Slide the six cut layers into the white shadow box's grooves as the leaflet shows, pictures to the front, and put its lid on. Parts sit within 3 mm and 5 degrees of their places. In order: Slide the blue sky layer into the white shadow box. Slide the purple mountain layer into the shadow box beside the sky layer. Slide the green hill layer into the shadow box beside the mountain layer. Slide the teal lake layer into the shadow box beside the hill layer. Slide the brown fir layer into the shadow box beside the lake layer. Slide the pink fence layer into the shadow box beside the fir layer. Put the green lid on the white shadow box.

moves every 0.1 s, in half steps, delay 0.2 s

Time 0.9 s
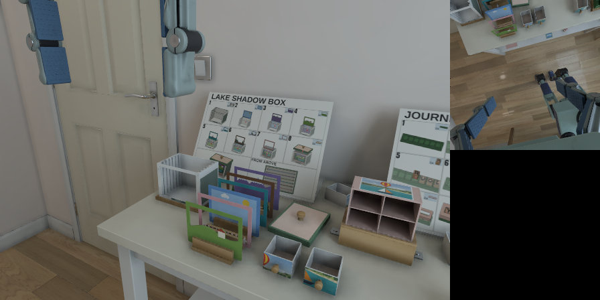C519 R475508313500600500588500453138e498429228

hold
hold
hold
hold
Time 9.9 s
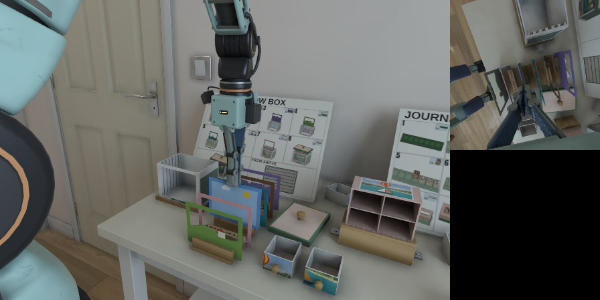C519 R505560393500600500548500588001e481438324

R479412540
R470426559
R463448574
R453470585500502500500
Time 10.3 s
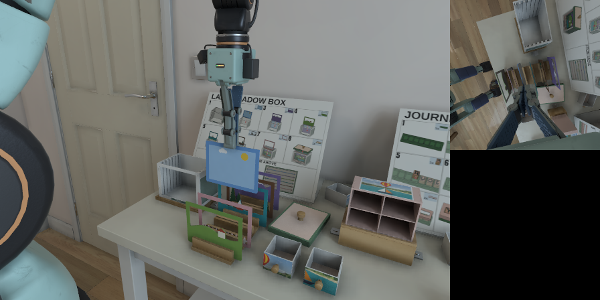C519 R502540399500600500548500588001e477437322

R448488594
R448498596
R450502594
R450502593
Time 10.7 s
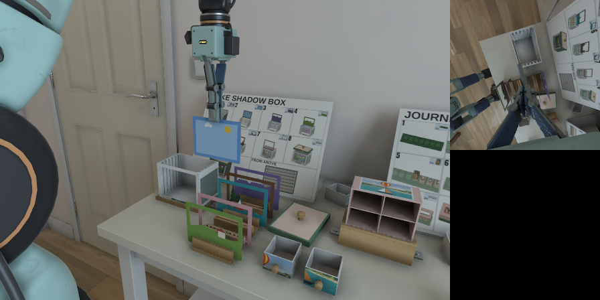C519 R492533418500600499548501587001e477444336

R455506585
R461510574
R476516545
R492520519
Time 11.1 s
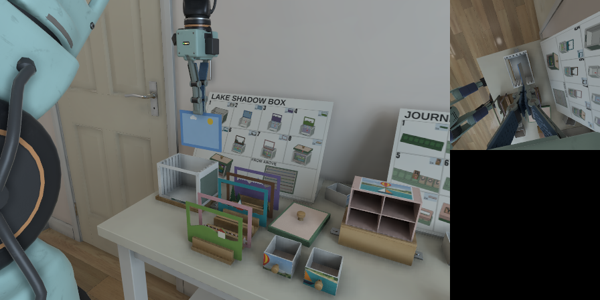C519 R481534437500600499549501587001e475456352

R500512504
R500504500
hold
hold
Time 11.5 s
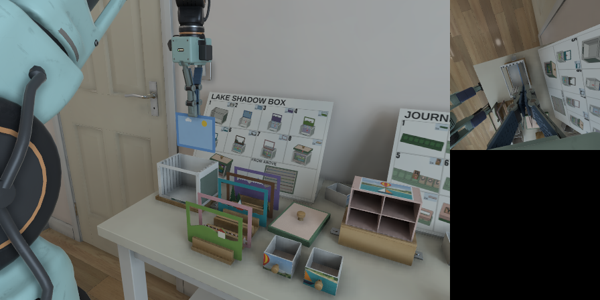C519 R479537441500600500549500587001e474458354

hold
R500510500
R498522500
R498528500
R498528500
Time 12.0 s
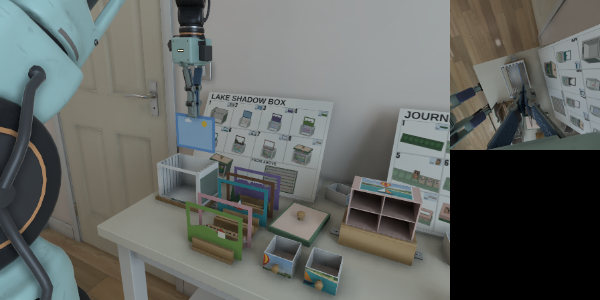C519 R479539441500600500549500587001e474458354

R498526500
R500526500
R500530500
R500540500
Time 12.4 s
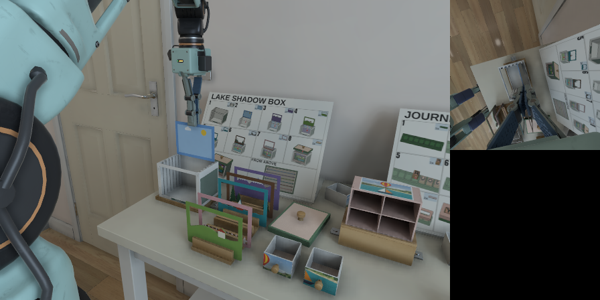C519 R479545441500600500549500587001e475459355

R500554500
R500566502
R500566500
R500558500500498500500
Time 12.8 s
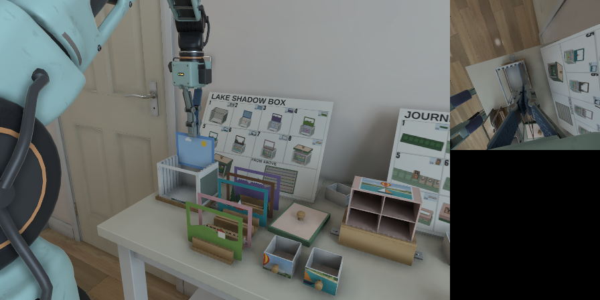C519 R479555441500600500549500587001e475462357

R502540500
R502524500500500500500
R500510500
R500504500500500500510
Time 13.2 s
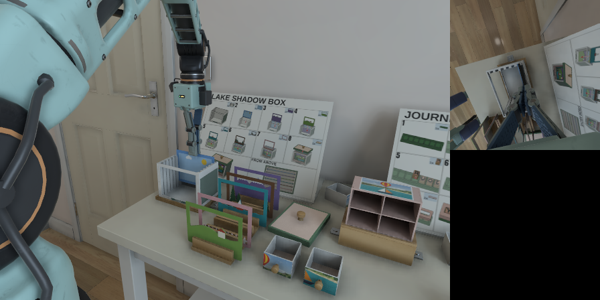C519 R479566441500600499548501588001e476465359

R500500500500500500506
hold
hold
hold
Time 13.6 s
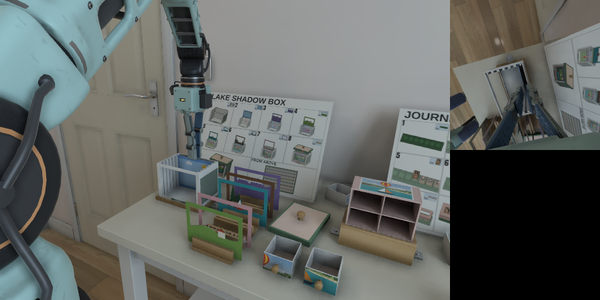C519 R479567441499600499548501588012e476466359

hold
R500488498
R504474497500500500530
R524458489
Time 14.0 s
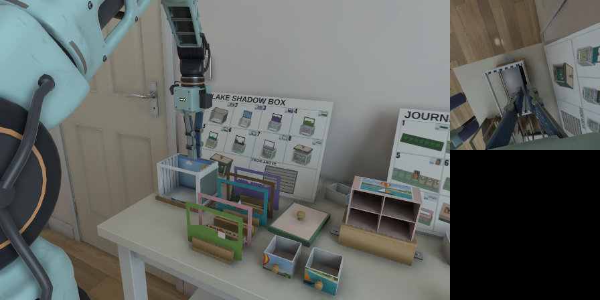C519 R479566441499600499548501588012e476465359

R545452479
R566462468
R579478462
R586490460
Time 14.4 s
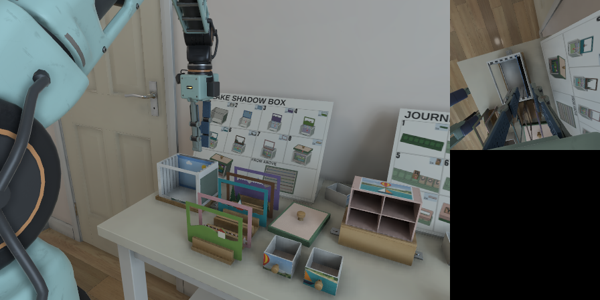C519 R488557437500600500548500588042e480460353

R588496459
R586500458
R586504458
R577510463
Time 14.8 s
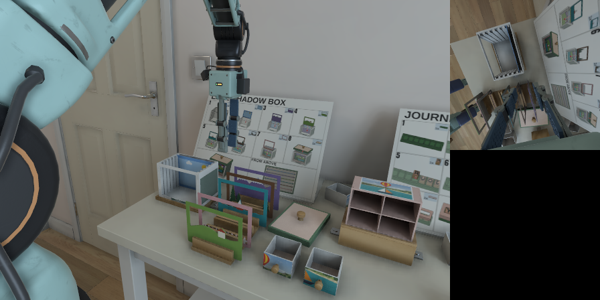C519 R507556428499600500548500588042e488457347

R562516470
R536520482500500498500
R517520492
R504512499
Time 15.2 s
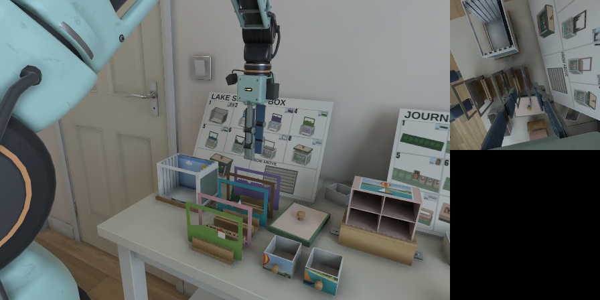C519 R520559422499600500548500588042e494457344

hold
hold
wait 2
R500512502500500500492
R500526502
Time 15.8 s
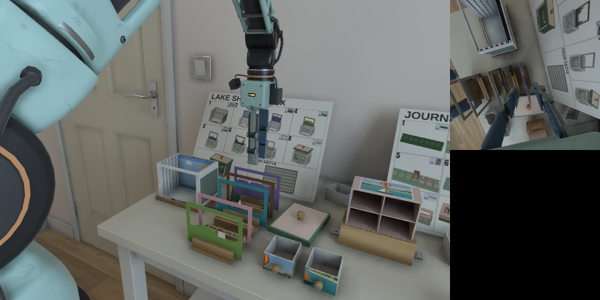C519 R521561421500600500548500588042e494458344

R500534502
R500532502
R500528502
R500520502
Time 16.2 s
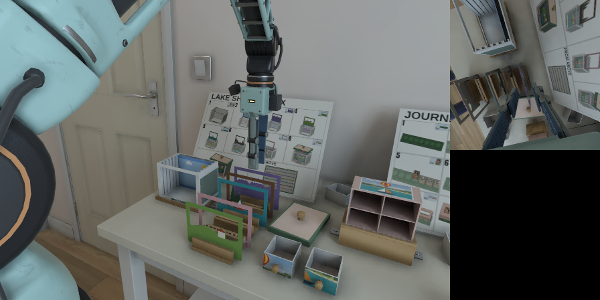C519 R521566422500600500548500588034e495460346

R500510500
hold
hold
R500500500500500500466
